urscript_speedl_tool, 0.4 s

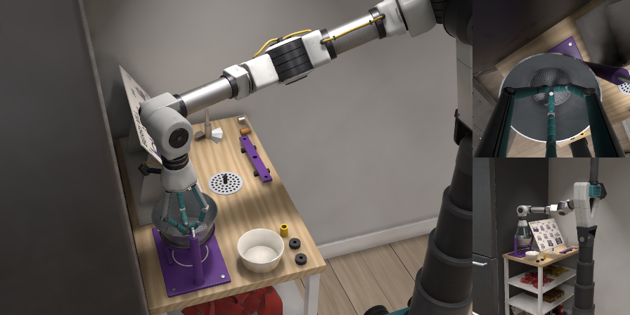R -160 1006 1012, 3 100 1, 70 -3 71, 7, tips 0 -10 198, 9 5 199, -9 5 198. Base. Camera 1109, -2 62 79, 100 4 0

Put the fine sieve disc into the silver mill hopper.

speedl(in_tool([-0.001, 0.000, -0.003, 0.00, 0.00, 0.00]), a=5)
rq_move(234)
set_thumb([0.000, -0.028, 0.006])
set_index([0.029, 0.017, 0.009])
set_middle([-0.032, 0.020, 0.011])
set_base([0.000, 0.000, 0.000])
